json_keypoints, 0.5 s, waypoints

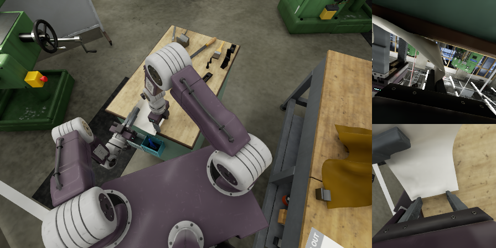R 426 -47 813, 0 0 -100, 70 -71 0, 72. L 499 52 889, 70 -70 15, 71 70 -5, 2. Camera 1 -21 1618, 42 -16 -89, -34 -94 0
{"right": {"points": [425.4, -47.1, 933.0, 393.4, -13.9, 813.0, 458.5, -79.6, 813.1]}, "left": {"points": [415.0, 135.9, 870.6, 506.6, 59.7, 888.3, 491.0, 44.4, 889.5]}}

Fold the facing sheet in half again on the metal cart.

{"right": {"points": [425.0, -46.8, 930.0, 393.0, -14.2, 809.8, 458.0, -80.1, 810.2]}, "left": {"points": [394.4, 116.3, 871.4, 477.5, 31.9, 892.9, 464.7, 19.3, 883.6]}}
